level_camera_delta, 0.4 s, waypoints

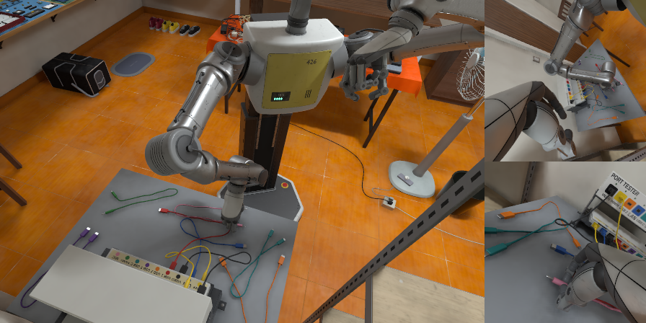R 15 921 477, 5 100 -2, -32 0 -95, 0, tips 18 43 121, 21 61 123, 7 47 76, -11 44 68. L 296 362 509, 12 87 -47, 99 -8 11, 10, tips 17 -32 122, 18 -70 124, 7 -47 80, -11 -43 72. Base. Camera 923, 3 76 65, 100 -4 0

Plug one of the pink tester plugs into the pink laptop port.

R500498500500500500501t502514494i501487494m500500495r500501495 L457587474542454503501t500500500i500500501m500500501r500500500 B500500500
